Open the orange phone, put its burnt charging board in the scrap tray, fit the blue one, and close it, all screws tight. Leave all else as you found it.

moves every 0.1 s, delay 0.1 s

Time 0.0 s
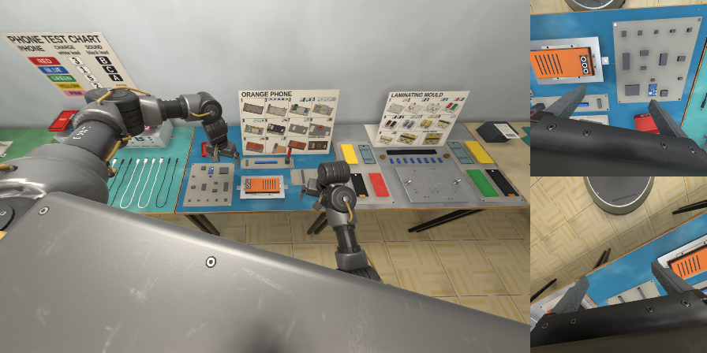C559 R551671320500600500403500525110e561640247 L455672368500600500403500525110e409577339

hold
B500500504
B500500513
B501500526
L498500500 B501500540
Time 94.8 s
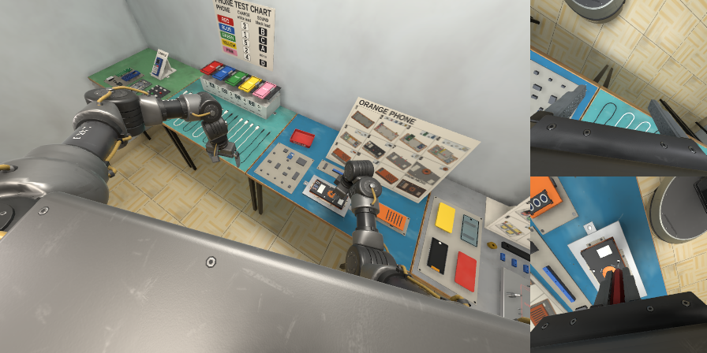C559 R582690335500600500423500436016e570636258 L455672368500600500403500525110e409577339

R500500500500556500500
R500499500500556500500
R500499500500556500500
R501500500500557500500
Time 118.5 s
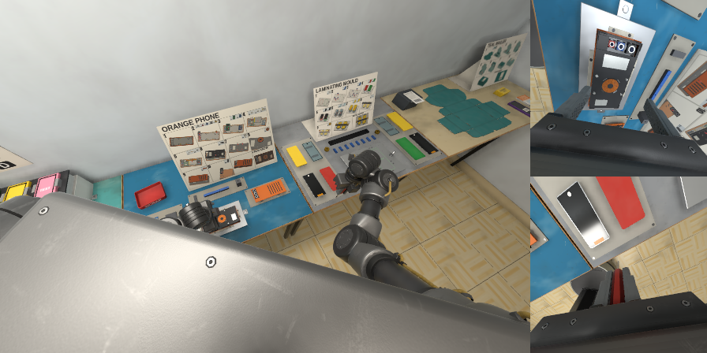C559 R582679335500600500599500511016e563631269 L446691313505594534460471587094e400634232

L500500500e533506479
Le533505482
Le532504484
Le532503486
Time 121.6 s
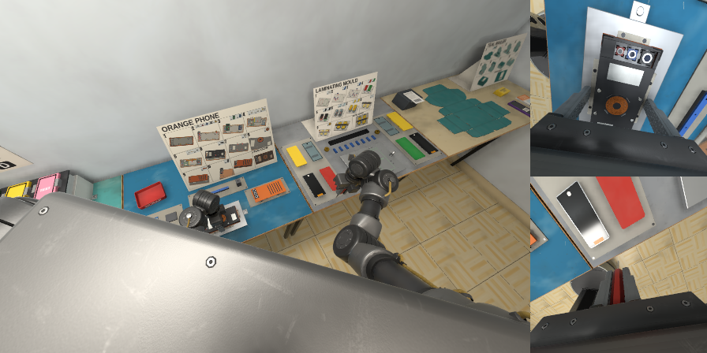C559 R582679334500600500599500511016e563631269 L447707312500600500462500592094e437643237

hold
hold
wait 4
L500498500
L500496500
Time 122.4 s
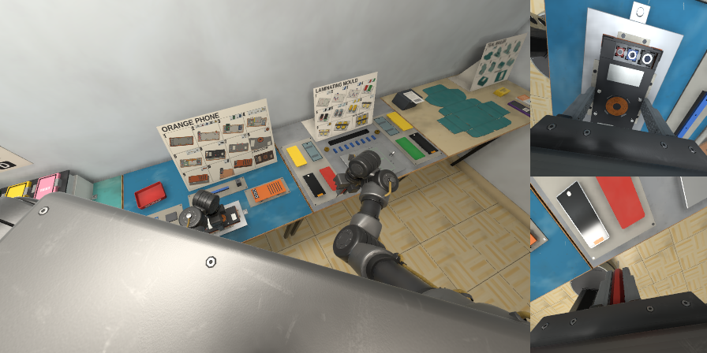C559 R582679334500600500599500511016e563631269 L447707312500600500462500592079e437643237

L500494500
R500499500 L500494500
L501497500
hold
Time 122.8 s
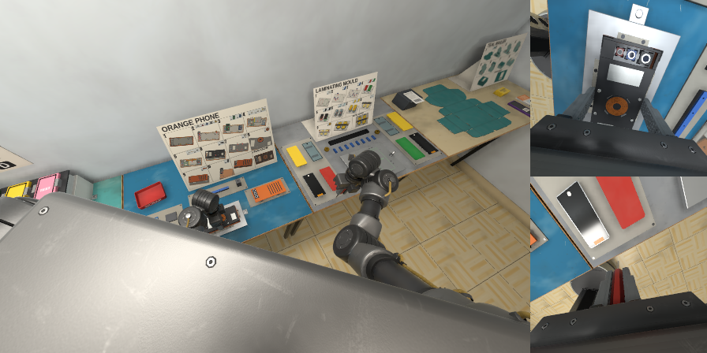C559 R582679334500600500599500511016e563631269 L447706312500600500461500592079e438643236

hold
hold
hold
L501493500
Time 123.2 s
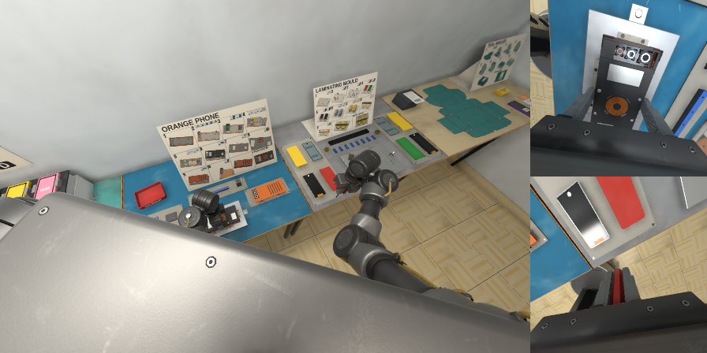C559 R582679334500600500599500511016e563631269 L447705312500600500462500592079e438643236

L504486500
L512488501
L522494502
L535499504
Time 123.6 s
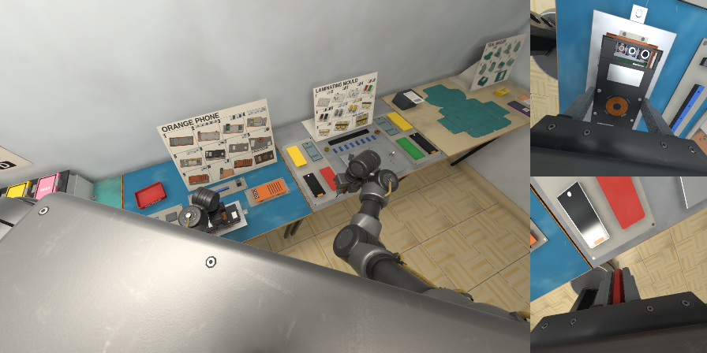C559 R582679335500600500599500511016e563631269 L449701313500600500461500592079e440643236

L544500505
L550500506
L553500506
L555499506
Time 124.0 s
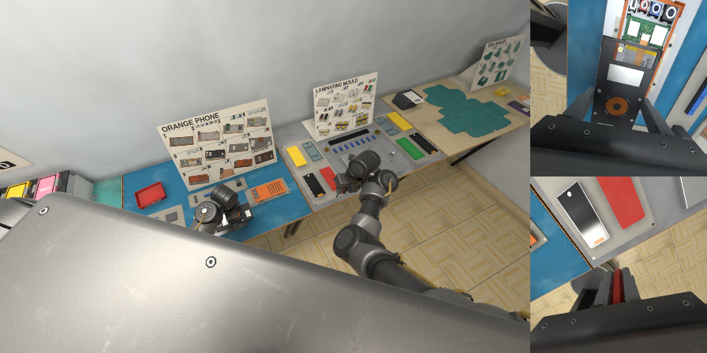C559 R582679335500600500599500511016e563631269 L466701314499600500462500592079e437644243

L555499506
L551499506
L548500505
L538505504
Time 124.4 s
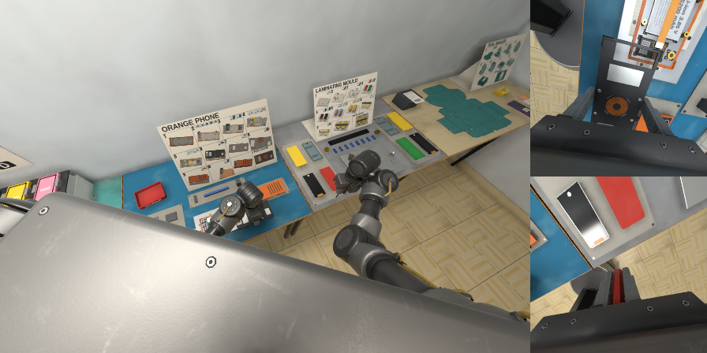C559 R582679335500600500599500511016e563631269 L489701317499600500461500592079e442644256

L527511503
R500500499 L515518502
L505521500
L501518500
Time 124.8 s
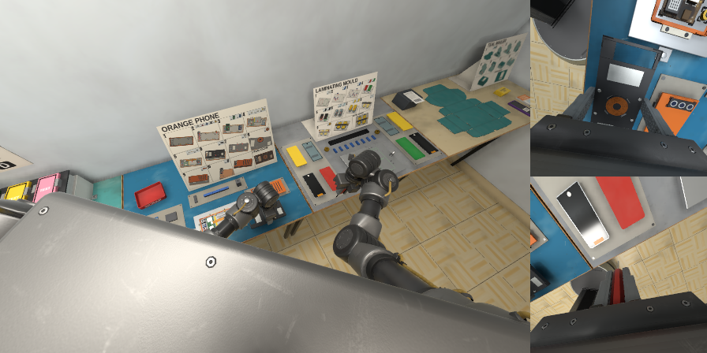C559 R582679334500600500599500511016e562631269 L501706318500600500461500592079e447643263

L500511500
L500505500
R500500501 L499502499
hold
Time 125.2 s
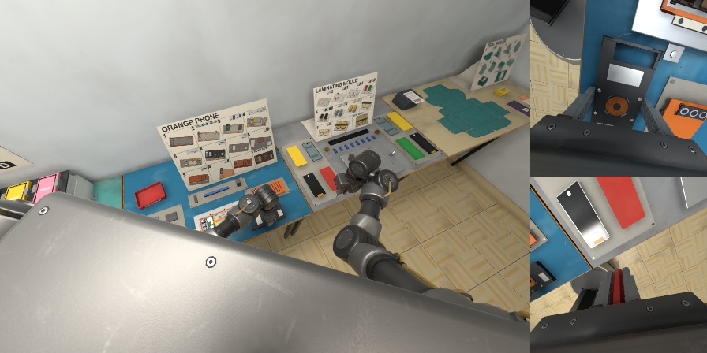C559 R582679334500600500599500511016e563631269 L501711319500600500462500592079e447643265

hold
hold
L500500500500500500515
hold
hold
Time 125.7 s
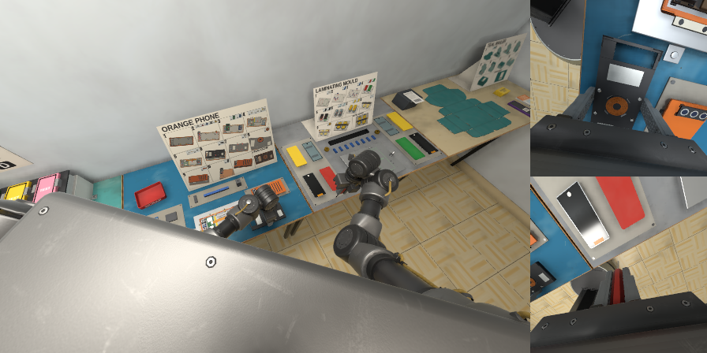C559 R582679335500600500599500511016e563631269 L501711318500600500461500592079e447643264

hold
L500498500
L500491500
L499484500
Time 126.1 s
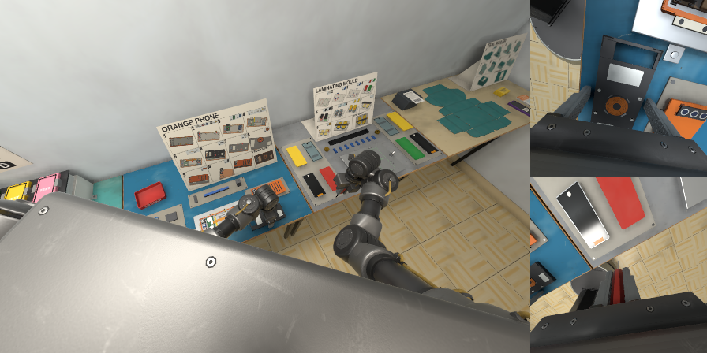C559 R582679335500600500599500511016e563631269 L501711318500600500461500592094e447643264

L496480500
L492480499
L483487497
L473495496500500500460
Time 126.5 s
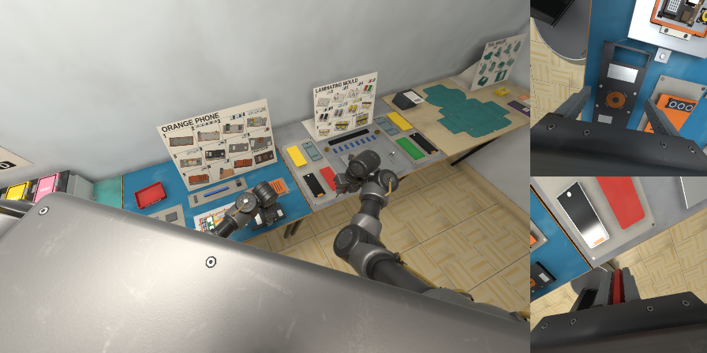C559 R582679335500600500599500511016e563631269 L499703318500600500462500592094e447644262

L462500494500500500460
L454500493500500500460
L450500493500500501460
L450500493500500501460
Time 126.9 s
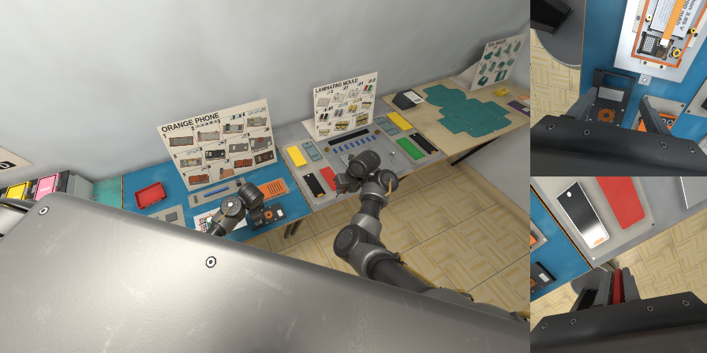C559 R582679335500600500599500511016e563631269 L485702316501600500462501592067e441644252

L450500493500500500467
L450499492
L449499492
L451500493
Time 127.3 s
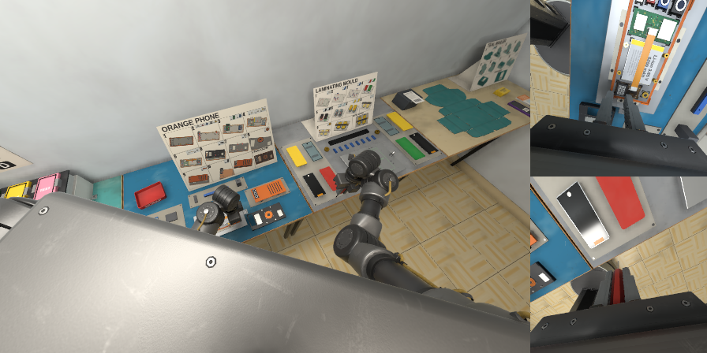C559 R582679335500600500599500511016e563631269 L463702313501600499462501592020e438644240

L455500494
L462500495
L472499497
L482499498
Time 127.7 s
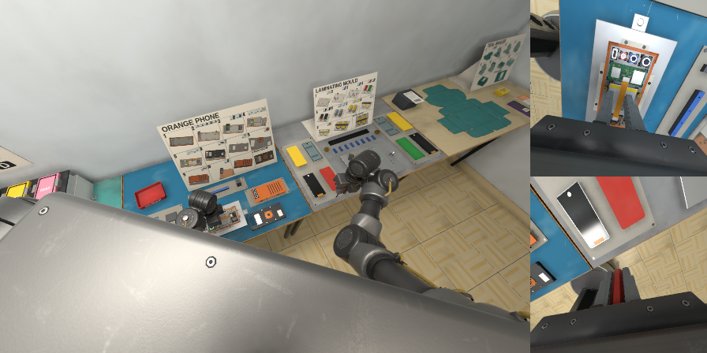C559 R582679335500600500599500511016e563631269 L444702310501600500462501592020e442642234

L492500499
hold
hold
hold
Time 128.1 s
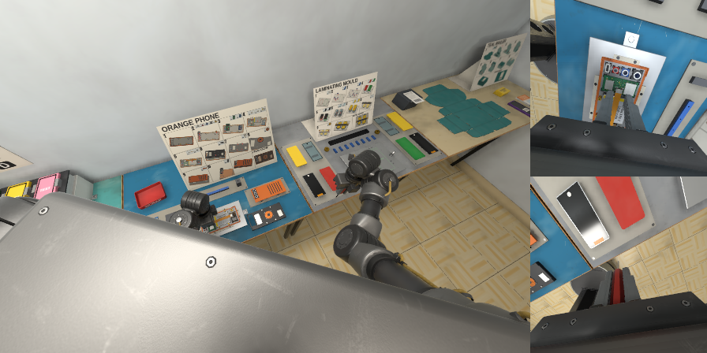C559 R582679335500600500599500511016e563631269 L440702309500600500462500592020e443642233

hold
hold
R500500499
hold
hold
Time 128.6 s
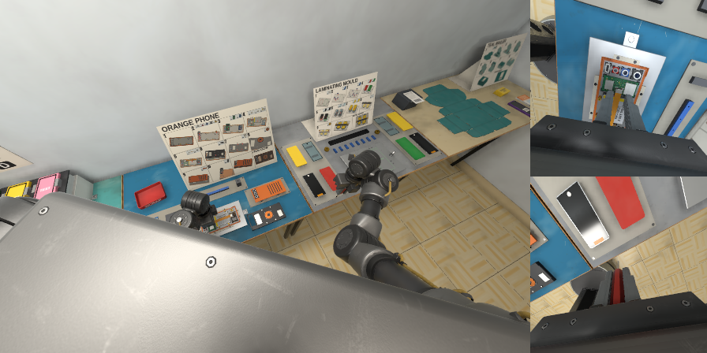C559 R582679334500600500599500511016e563631269 L440702309500600500461500592020e443642233

R500499500 L500501500
L500506500
L500512500
L500512500
L499509499
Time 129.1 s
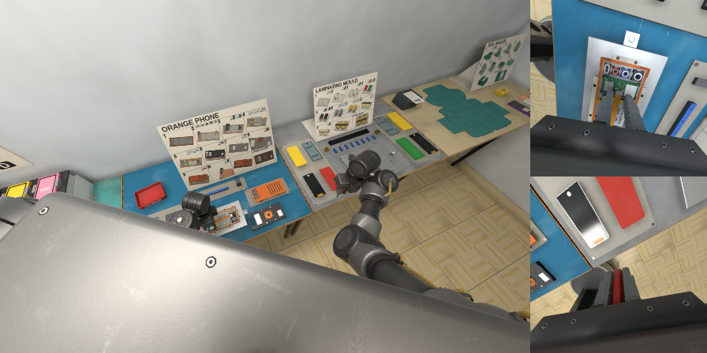C559 R582679334500600500599500511016e562631269 L440704310500600500462500592020e441642233

hold
R500500500
L501501500500500500496
hold
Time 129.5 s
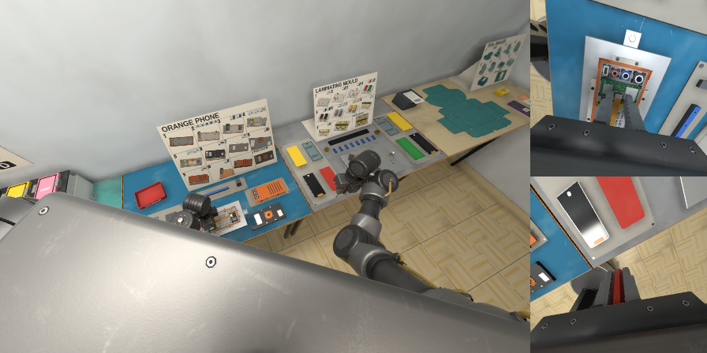C559 R582679335500600500599500511016e563631269 L439706310500600500461500592020e440642233

hold
L500501499500500500496
hold
L500501500500500500497
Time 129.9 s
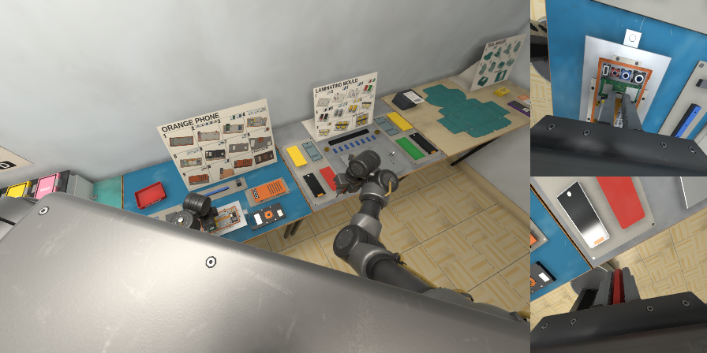C559 R582679335500600500599500511016e563631269 L440706309500600500462500592012e439642233

hold
L500501500500500500497
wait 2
L500500500
L500498500
L500497500
L500496500
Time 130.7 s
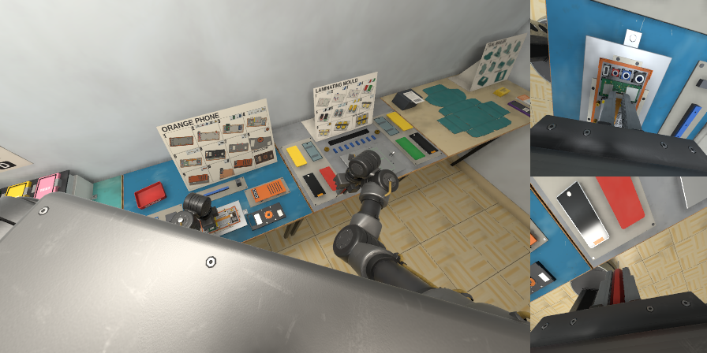C559 R582679334500600500599500511016e563631269 L440706309500600500462500592011e439642233

L500495500
L500493501
L498491504
L496491509
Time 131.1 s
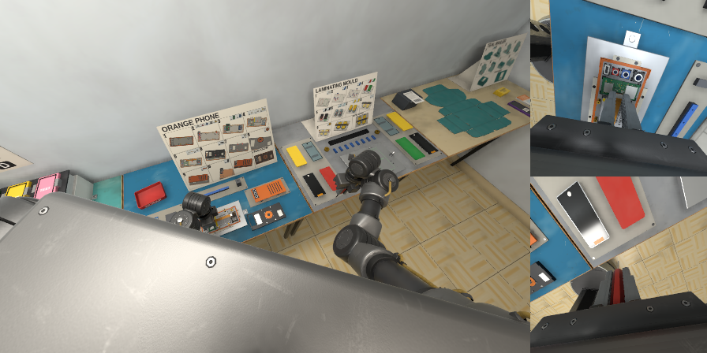C559 R582679335500600500599500511016e563631269 L440704310500600500462500592011e441642233

L493494519
L489498528
L485500535
L485501537
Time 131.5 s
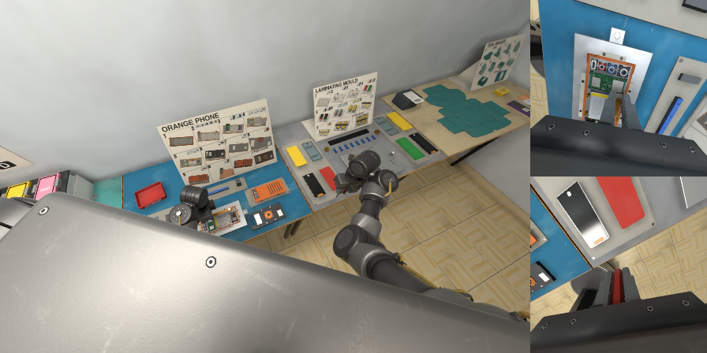C559 R582679335500600500599500511016e562631269 L437702317500600500462500592011e443644241

L487504533
L490510523
L494516512
L499519504
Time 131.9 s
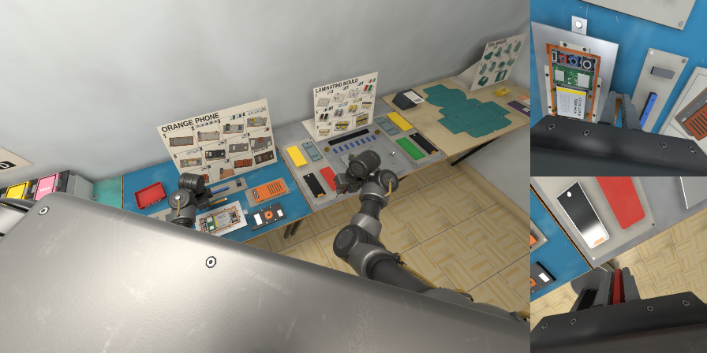C559 R582679334500600500599500511016e563631269 L431704330500600500462500592011e440644253

L500517500
L500511499
L500505500
hold
